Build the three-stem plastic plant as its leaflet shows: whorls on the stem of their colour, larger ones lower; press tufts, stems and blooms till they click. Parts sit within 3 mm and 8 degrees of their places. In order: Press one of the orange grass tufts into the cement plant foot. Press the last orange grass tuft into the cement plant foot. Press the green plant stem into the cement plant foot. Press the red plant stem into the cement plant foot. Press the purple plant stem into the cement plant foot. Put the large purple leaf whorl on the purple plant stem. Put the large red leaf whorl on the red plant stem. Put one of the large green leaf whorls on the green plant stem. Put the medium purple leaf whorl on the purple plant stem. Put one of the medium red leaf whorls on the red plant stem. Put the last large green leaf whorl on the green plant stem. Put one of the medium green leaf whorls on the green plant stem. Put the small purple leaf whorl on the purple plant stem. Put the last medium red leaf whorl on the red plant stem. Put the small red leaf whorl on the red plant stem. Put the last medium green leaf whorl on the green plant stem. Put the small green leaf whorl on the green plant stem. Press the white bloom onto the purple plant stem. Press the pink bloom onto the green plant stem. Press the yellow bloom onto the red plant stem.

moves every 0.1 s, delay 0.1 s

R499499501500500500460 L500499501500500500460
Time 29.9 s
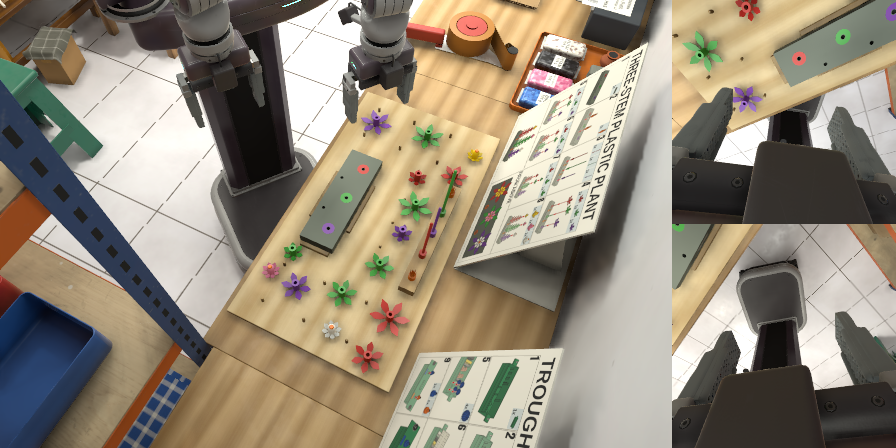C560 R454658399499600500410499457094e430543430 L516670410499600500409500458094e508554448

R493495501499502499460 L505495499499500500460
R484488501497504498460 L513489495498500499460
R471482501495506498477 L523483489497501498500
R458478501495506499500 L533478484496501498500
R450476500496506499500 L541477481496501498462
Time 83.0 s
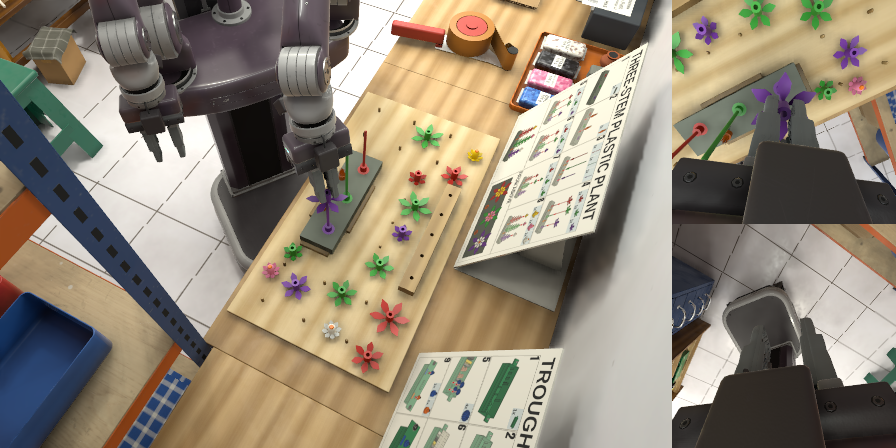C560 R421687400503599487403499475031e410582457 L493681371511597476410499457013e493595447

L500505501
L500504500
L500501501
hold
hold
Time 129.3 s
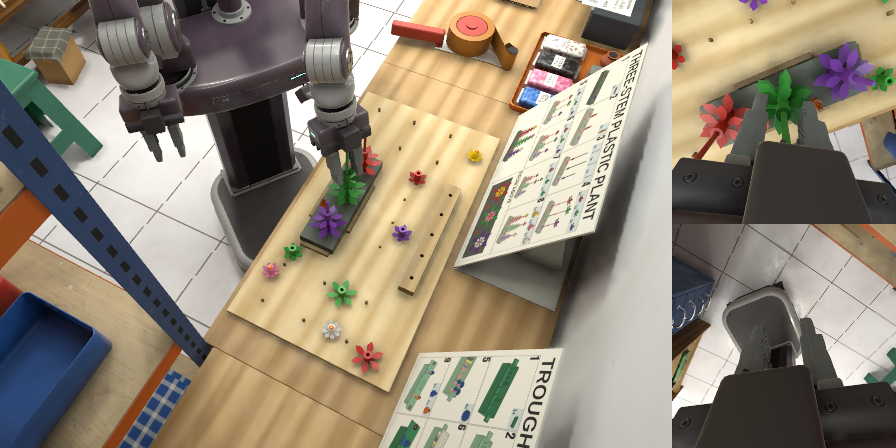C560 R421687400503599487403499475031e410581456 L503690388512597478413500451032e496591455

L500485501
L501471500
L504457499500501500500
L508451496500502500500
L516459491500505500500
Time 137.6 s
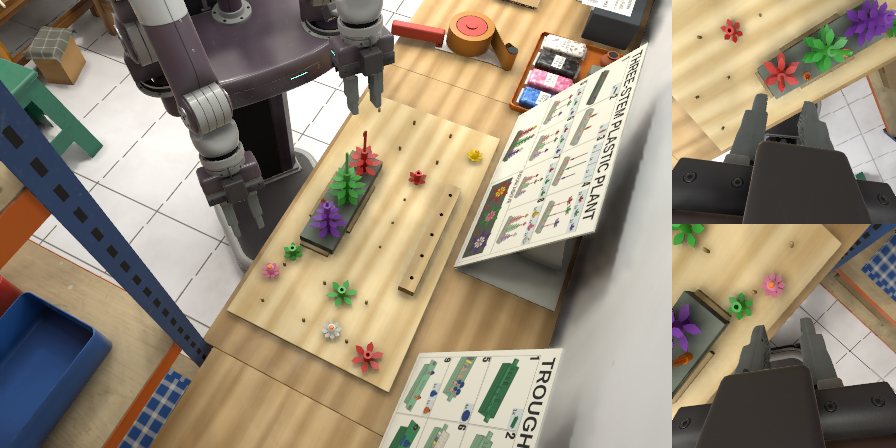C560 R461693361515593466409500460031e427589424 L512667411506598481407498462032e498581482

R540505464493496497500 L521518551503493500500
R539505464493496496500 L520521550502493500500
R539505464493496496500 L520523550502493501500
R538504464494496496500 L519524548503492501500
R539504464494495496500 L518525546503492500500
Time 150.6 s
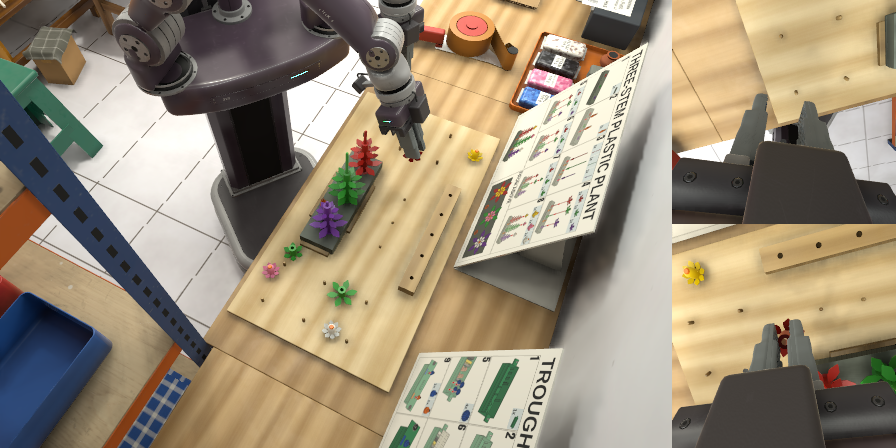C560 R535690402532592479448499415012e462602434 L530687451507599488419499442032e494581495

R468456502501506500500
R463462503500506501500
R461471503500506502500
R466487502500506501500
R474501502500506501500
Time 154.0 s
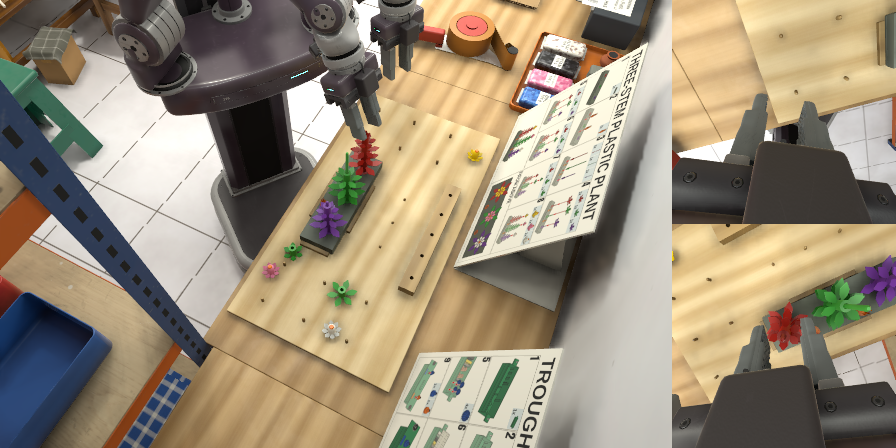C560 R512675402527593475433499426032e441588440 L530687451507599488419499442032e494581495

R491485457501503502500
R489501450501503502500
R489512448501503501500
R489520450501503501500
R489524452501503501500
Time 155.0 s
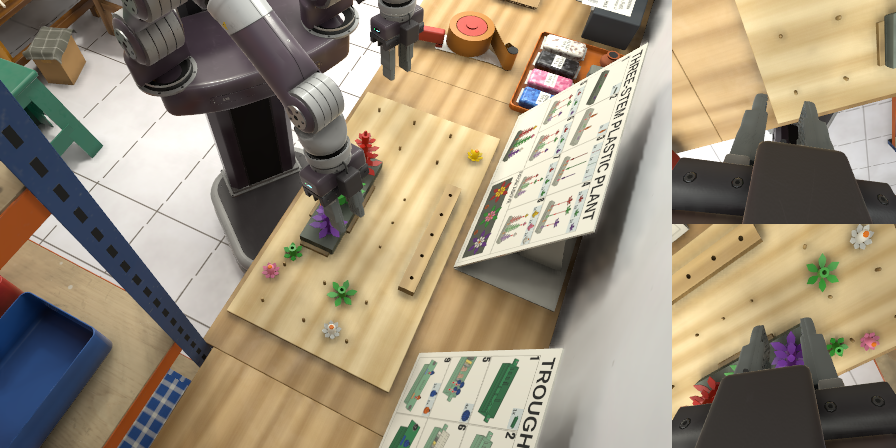C560 R502684357519596478425499433032e448600415 L530687450507599488419499442032e494581495

R492535465501503501500
R494531474501503501500
R495525483500503501500
R497514492
hold
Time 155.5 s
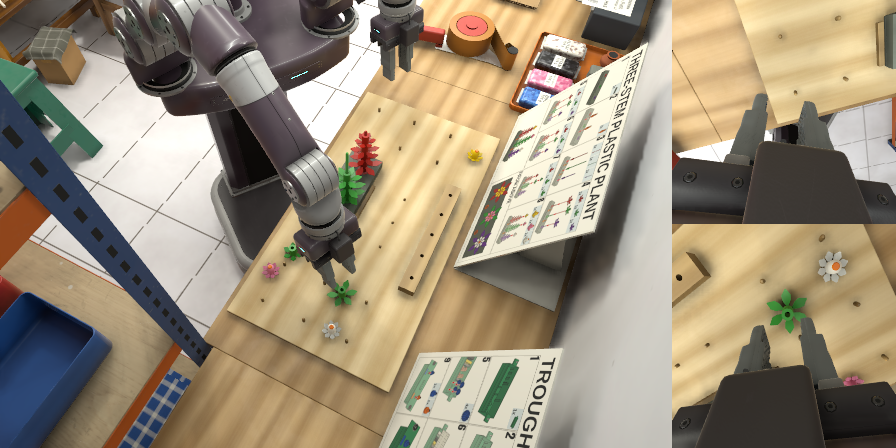C560 R499700342516597480422500437032e451614402 L530687450507599488419499442032e494581496

hold
hold
hold
hold
R501508498
R502517497
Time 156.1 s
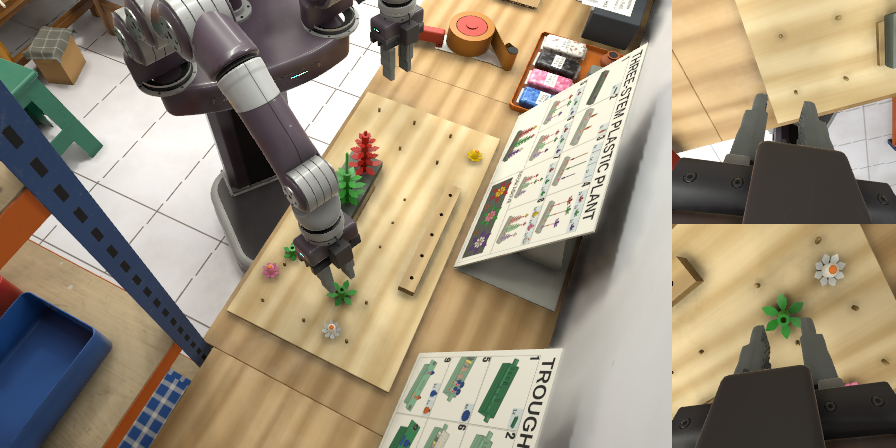C560 R498702341515597479422499438032e452615401 L530687450507599488419499442032e494581495

R503520496
R502516497
R501511499
R500506500
R500502500
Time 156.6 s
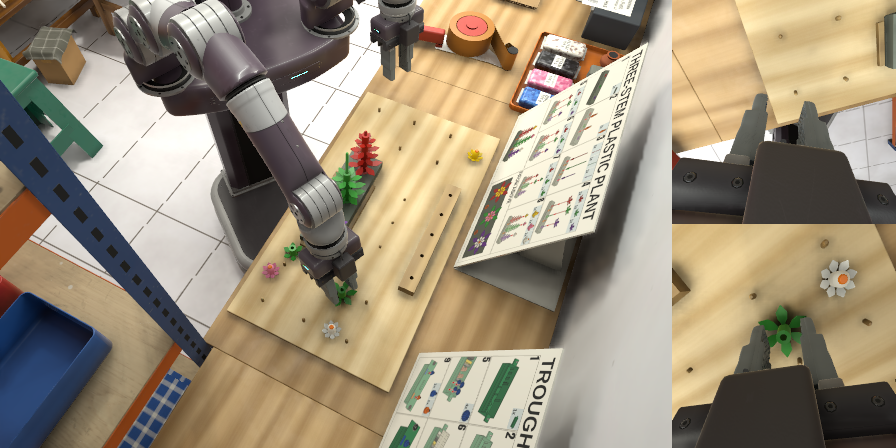C560 R500711339515597479422499438032e454621399 L530687450507599488419499442032e494581496

hold
hold
R499499501500500500468
hold
hold
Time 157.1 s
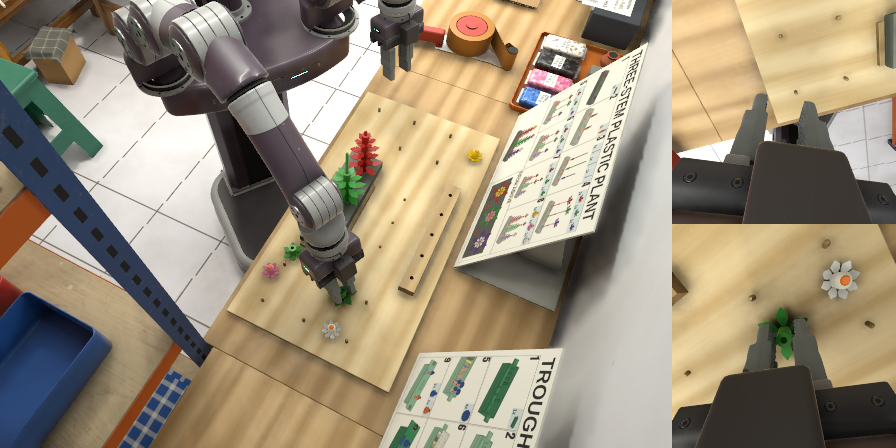C560 R500711339515597479422499438012e454621398 L530687450507599488419499442032e494581496

hold
R500498500
R499489501
R499478504
R500467511500501500500
R500461520
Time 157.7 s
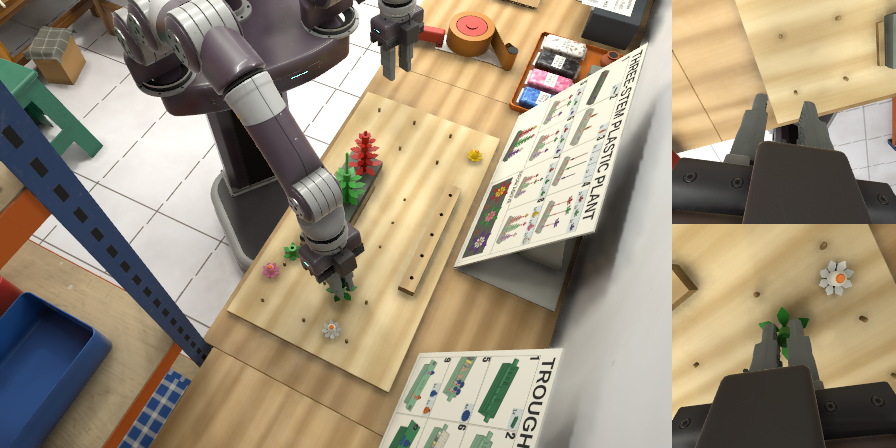C560 R500706340515597479422499438012e453619400 L530687450507599488419499442032e494581496

R500458527501501500500
R501459532501501500500
R501461535
R501462537501501500500
R501464539501501500500
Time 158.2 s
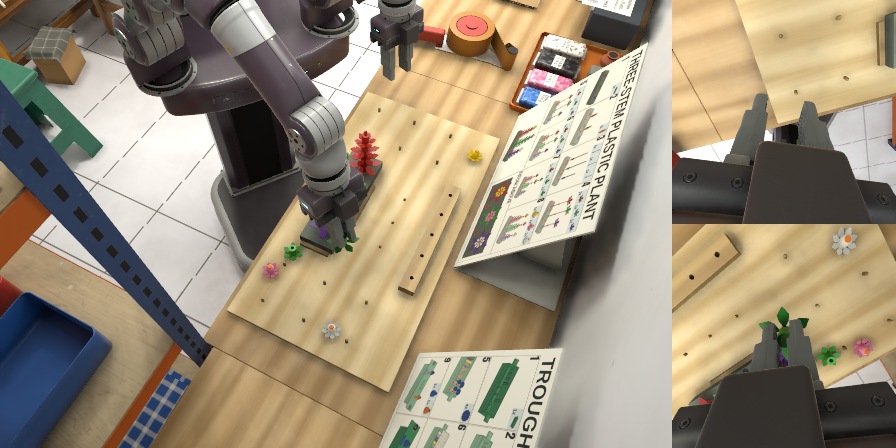C560 R501685355515596478420499439012e449603412 L530687450507599488419499442032e494581495

R501465540501501501500
R501467542501501501500
R501469542501501500500
R501473543501501500500
R501480542501501500500
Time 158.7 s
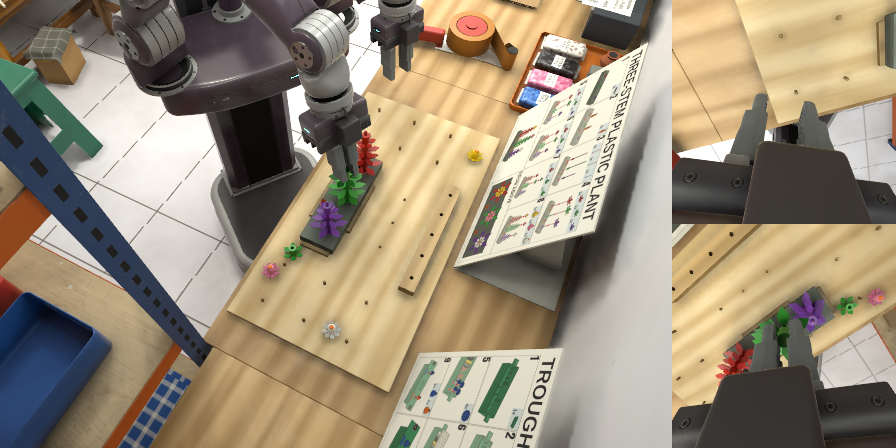C560 R502668375515596478419499441012e443591427 L530687451507599488419499442032e494581495

R500494533501501501500
R500506520
R500510509501501500500
R500508503
R499505500
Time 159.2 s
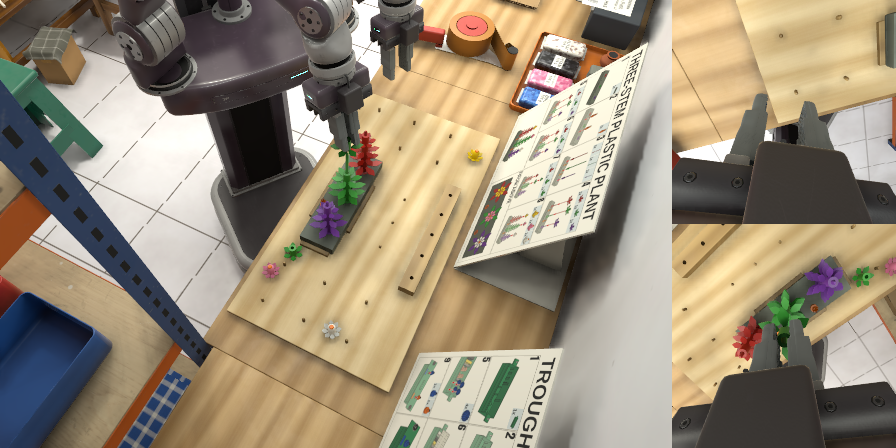C560 R503667387514597478418499443012e440588435 L530687451507599488419499442032e494581495

R499501500
hold
hold
R499502500500499500500
R500504500500498500500
R500506500
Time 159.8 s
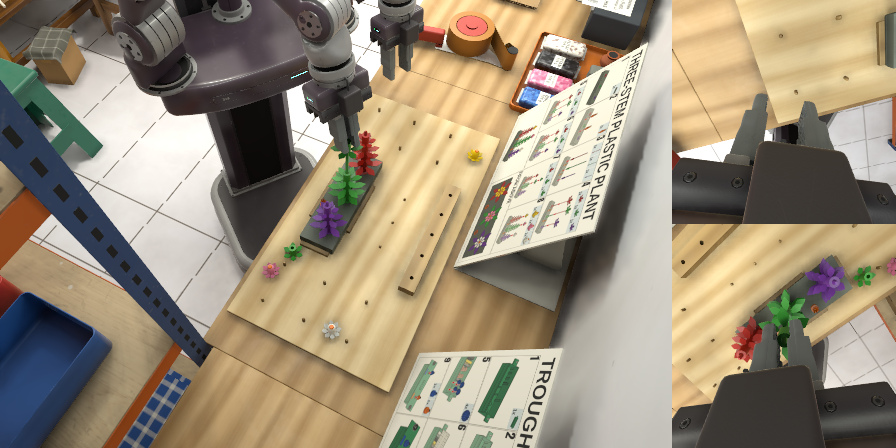C560 R503668387514597478418499442012e440588434 L530687451507599488419499442032e494581495

R499506501
R499504501
hold
hold
R499499500
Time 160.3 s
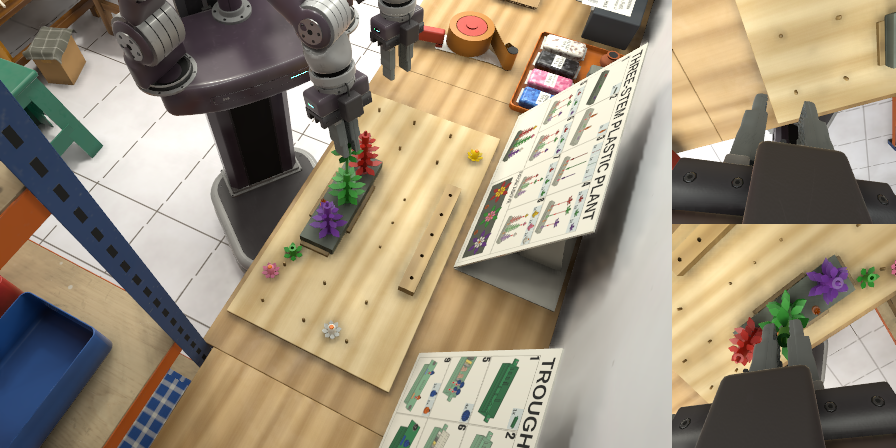C560 R503671387514597479419499441012e441589434 L530687451507599488419499442032e494581495

R499501500
R499510500
R499521500
R499527500
R499526500
R499519501
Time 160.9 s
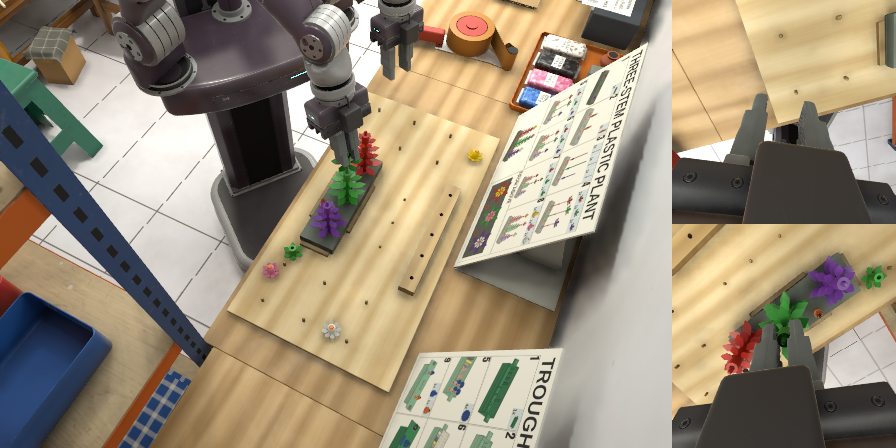C560 R503679387514597479419499441012e444591432 L530687451507599488419499442032e494581495

R499511501500500500520
hold
hold
hold
hold
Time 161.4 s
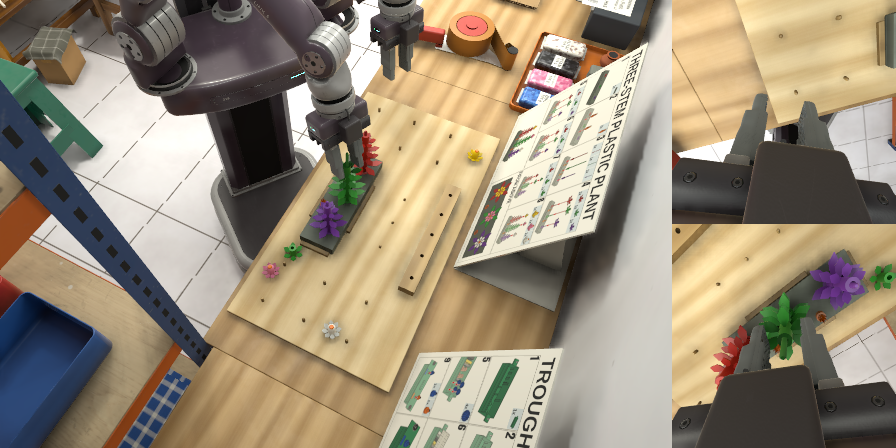C560 R503684387514597479419499441032e445592431 L530687451507599488419499442032e494581495

hold
R491494508
R481490516
R468491516
R458495508
R456506491500500500500
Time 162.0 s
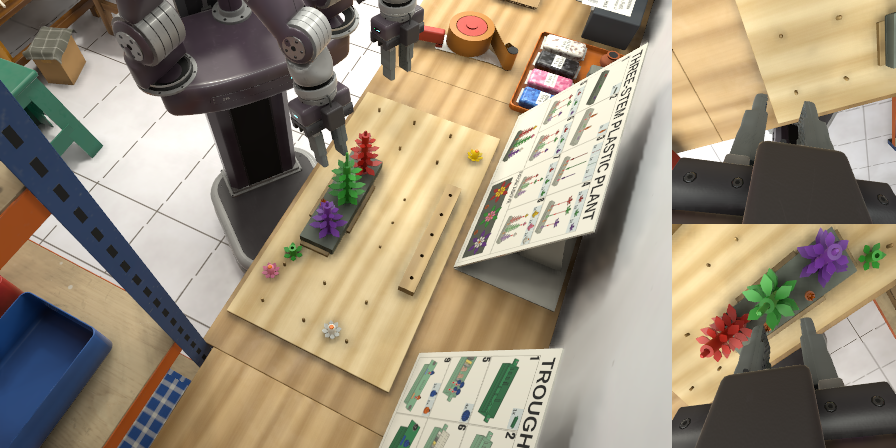C560 R494682393515597479419499441032e439588435 L530687451507599488419499442032e494581495

R459518474
R467525462
R474528456
R482530454
R489529455
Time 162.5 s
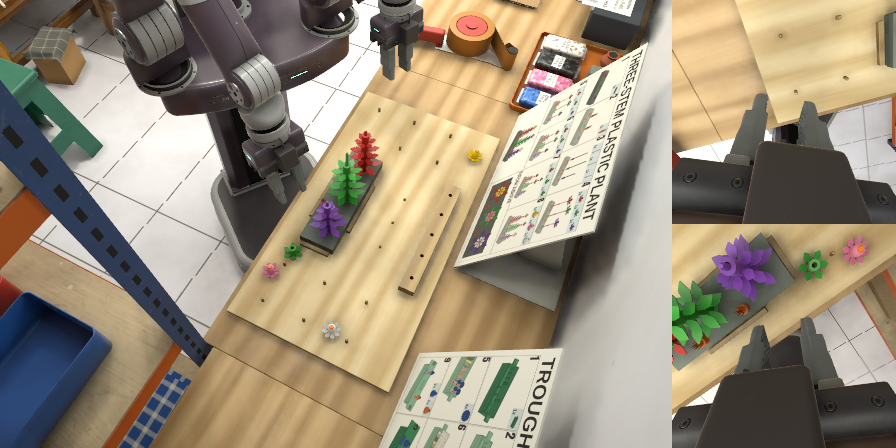C560 R476692377515597480419500441032e434589429 L530687451507599488419499442032e494581495

R497524462
R503517472
R504509484498500500500
hold
hold
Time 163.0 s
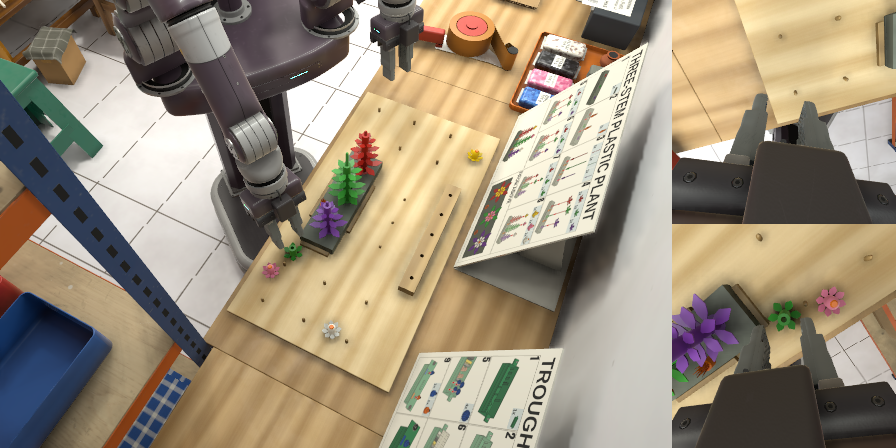C560 R476702362515597480419500441032e439598415 L530687450507599488419499442032e494581495

R499499501
hold
hold
R501508499
R502516497
R502519496
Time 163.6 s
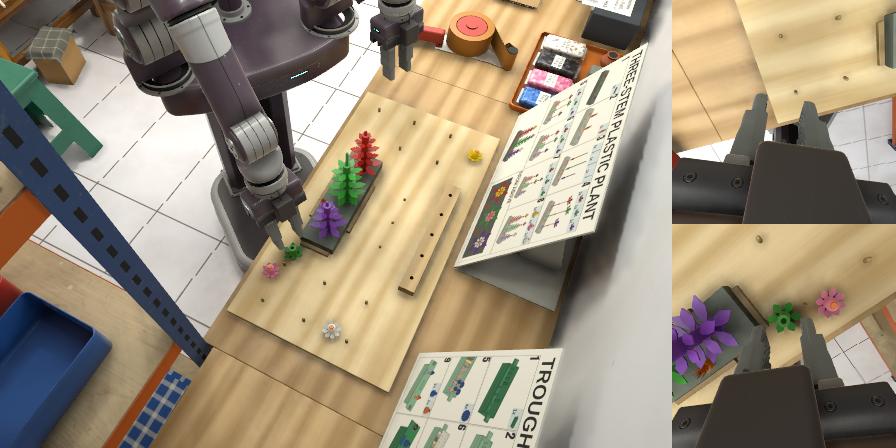C560 R476702362515597479419499441032e439599414 L530687450507599488419499442032e494581495

R502516497
R502511498
R500506500
R499502501
hold
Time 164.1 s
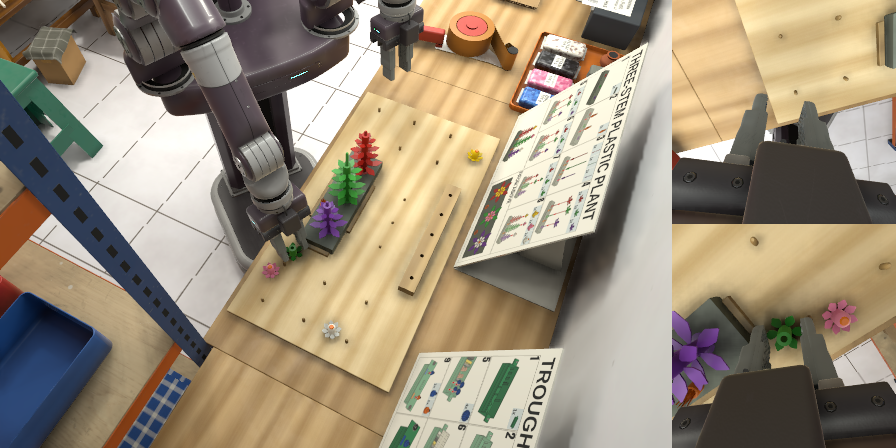C560 R477711360515597479419499441032e442603410 L530687450507599488419499442032e494581495

hold
R500499500500500499468
hold
hold
hold
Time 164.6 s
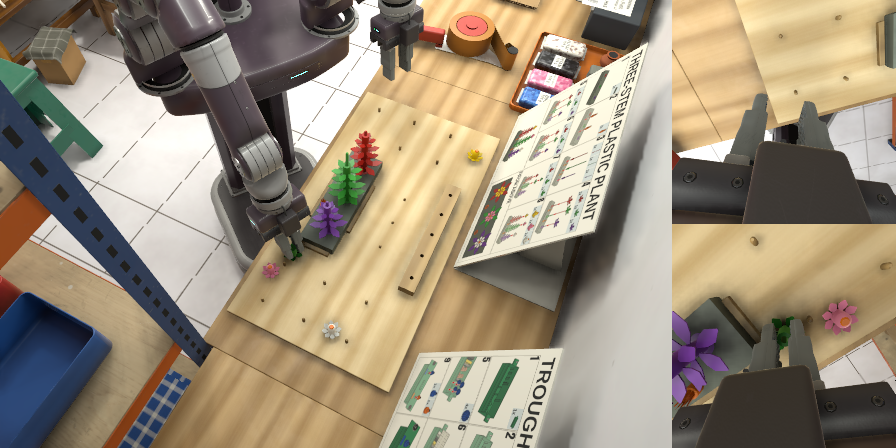C560 R477711360515597479419500441013e442603410 L530687450507599488419499442032e494581495

R499497501
R499487501500498500500
R500474501500496500500
R501463502500494500500
R503455505500491501500
